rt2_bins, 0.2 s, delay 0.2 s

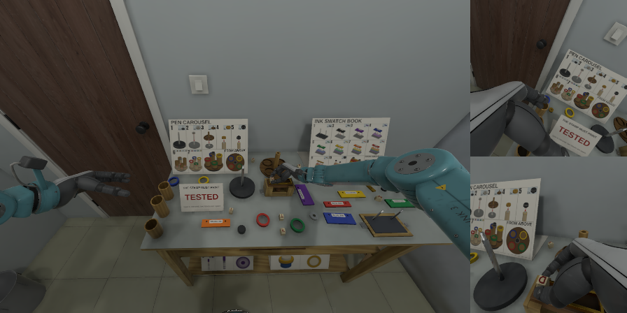R 609 -189 98, 1 69 -72, 100 -2 -1, 9, tips 16 28 124, 16 60 126, 6 45 63. L 415 304 304, 30 -79 -53, -78 -53 34, 96, tips 15 12 123, 21 -106 124, 4 -106 125. Base. Camera 123 -2 653, 76 -2 -65, -2 -100 0

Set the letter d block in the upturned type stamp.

0 128 128 128 128 128 128 217 128 125 128 128 131 128 128 128 128 128 128 128 128 128 128 0 128 128 128 128 128 128 128 128 128 128 128 128
